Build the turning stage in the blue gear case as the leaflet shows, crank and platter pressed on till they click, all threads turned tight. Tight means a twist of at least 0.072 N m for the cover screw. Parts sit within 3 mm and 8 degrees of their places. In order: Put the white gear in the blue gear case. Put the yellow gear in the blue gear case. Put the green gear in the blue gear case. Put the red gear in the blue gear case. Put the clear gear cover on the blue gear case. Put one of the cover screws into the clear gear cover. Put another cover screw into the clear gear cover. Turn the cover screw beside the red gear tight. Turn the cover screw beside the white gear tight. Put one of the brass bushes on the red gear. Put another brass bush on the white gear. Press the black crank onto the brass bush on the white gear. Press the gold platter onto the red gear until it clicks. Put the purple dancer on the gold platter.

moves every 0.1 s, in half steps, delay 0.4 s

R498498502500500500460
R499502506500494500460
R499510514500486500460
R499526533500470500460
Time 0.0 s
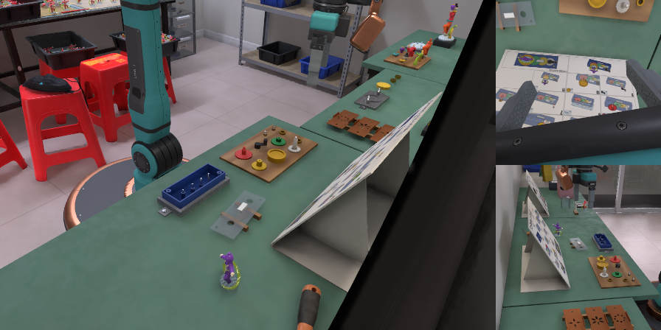C535 R542571440500600500532500595110

R501544551500450500462
R501564572500428500500
R504578587500412500500
R502584595500404498500
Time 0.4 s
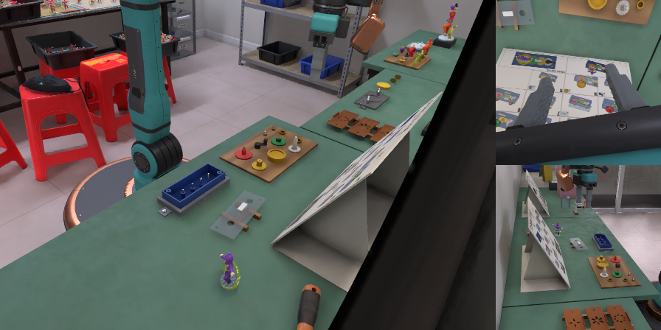C535 R542572441500600500530500596064

R504588599500400498500
R502592597500402500500
R503598591500406500500
R503600574502424500500
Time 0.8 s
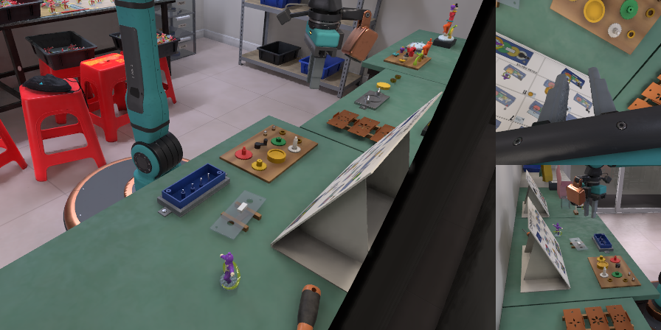C535 R543583453499600500487500599026

R501600555502444498500
R499584535502466498500
R498562518
R498536508500494500500
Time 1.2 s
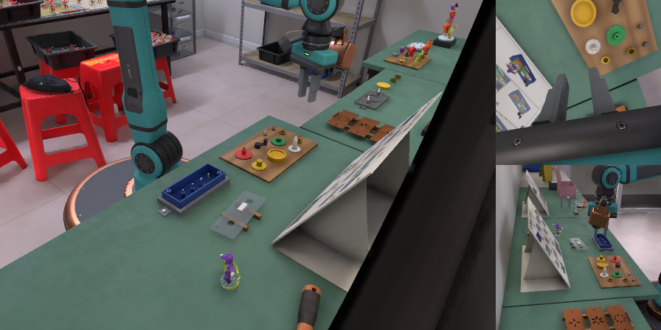C535 R544599469500600499436501576026

R500516502
hold
hold
hold
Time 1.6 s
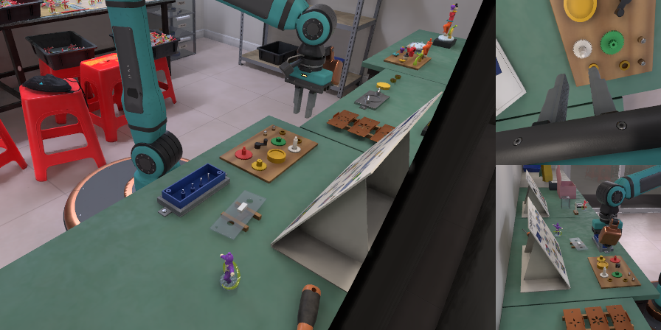C535 R544612474500600500422500562026

hold
hold
hold
R496496501
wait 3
R500500500
R500508502
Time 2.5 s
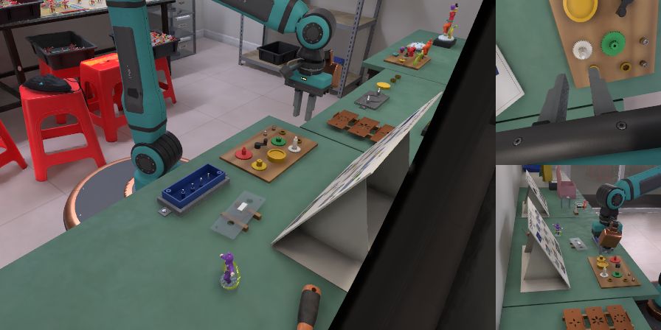C535 R544614474500600500421500562026

R500520502
R495538503
R493552505
R492564507500498500500
R492568507
